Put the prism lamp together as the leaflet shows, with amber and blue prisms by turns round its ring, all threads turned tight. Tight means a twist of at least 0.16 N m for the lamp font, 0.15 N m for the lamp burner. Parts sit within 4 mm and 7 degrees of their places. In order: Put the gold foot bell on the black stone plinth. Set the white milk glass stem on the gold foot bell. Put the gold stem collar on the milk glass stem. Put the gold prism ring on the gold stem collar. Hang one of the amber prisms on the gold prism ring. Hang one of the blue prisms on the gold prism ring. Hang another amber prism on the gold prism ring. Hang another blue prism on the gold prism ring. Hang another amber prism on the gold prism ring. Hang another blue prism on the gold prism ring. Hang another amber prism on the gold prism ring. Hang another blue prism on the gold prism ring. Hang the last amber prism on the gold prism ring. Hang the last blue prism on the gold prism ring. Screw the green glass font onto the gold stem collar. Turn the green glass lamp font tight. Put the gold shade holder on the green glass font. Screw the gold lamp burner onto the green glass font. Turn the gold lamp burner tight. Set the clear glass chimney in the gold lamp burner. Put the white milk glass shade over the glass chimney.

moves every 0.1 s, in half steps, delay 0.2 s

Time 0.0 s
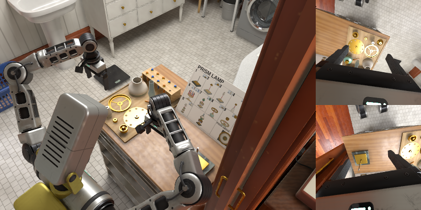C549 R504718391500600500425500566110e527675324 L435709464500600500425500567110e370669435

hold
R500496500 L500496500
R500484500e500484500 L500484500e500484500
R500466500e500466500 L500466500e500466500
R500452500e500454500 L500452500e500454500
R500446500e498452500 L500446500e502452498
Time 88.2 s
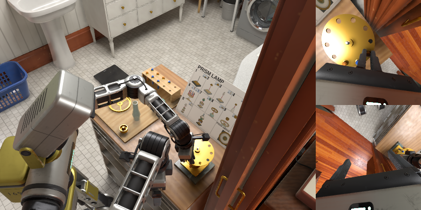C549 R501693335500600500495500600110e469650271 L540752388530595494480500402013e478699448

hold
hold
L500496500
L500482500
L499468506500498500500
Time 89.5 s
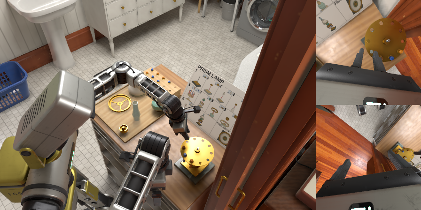C549 R501693335500600500495500600110e469650271 L535747428538593498492501400028e459696472

L481516631499490494500
L481518631499488494500
L484518633501488494500
L481518631501488494500
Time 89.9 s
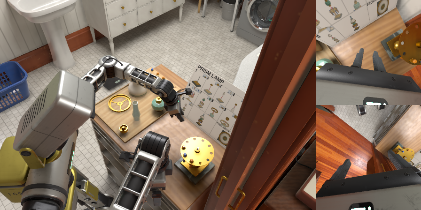C549 R501693335500600500495500600110e469650271 L531750456542591501500501400028e443698482

L481518631501488494500
L482518633501488492500
L481520631501488492500
L481522631499488494500
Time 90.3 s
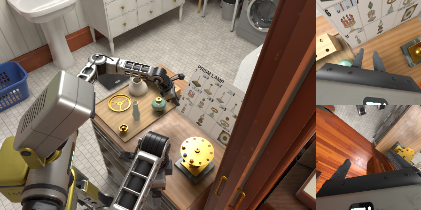C549 R501693335500600500495500600110e469650271 L527754484546589505508501400028e431699486

L483522631499490494500e488498503
L483522631501490494500e500498500
L483518625503488492500
L483520613501490494500
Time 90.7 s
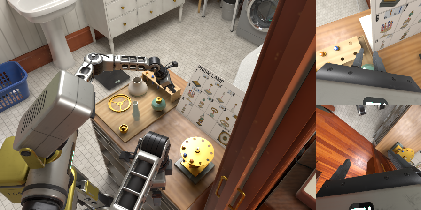C549 R501693335500600500495500600110e469650271 L525758508549587508515500401028e428699486

L488516584502492496500
L494510551
L497504523502498498500
hold
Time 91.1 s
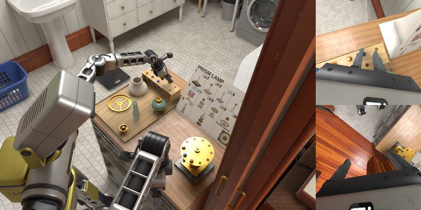C549 R501693335500600500495500600110e469650271 L522762527551585511521500402028e432701485

hold
hold
hold
L500510502
L500518502
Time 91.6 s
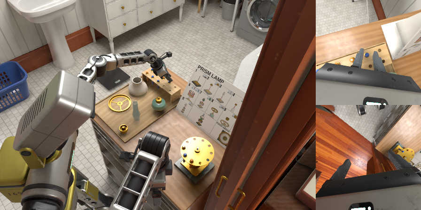C549 R501693335500600500495500600110e469650271 L522762527552585512521500402028e432701485

L500526500
L500526500
L500520500
L500510500498500500481
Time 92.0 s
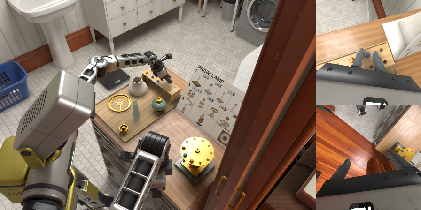C549 R501693335500600500495500600110e469650271 L522767528552585512521500402028e433703485

hold
hold
hold
L500498500
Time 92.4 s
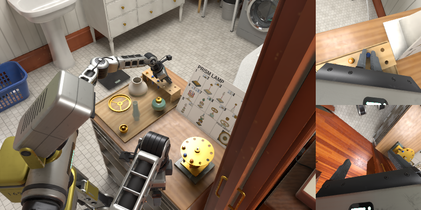C549 R501693335500600500495500600110e469650271 L522768528552585511521500402013e434703484

L500486500
L500466500500500500490
L500432500
L501404492
L507406461
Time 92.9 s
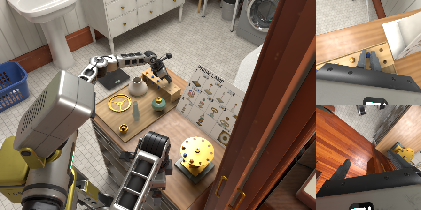C549 R501693335500600500495500600110e469650272 L522758528552585511521500402013e432701485

L515424424
L522444397
L525456384
L526464380
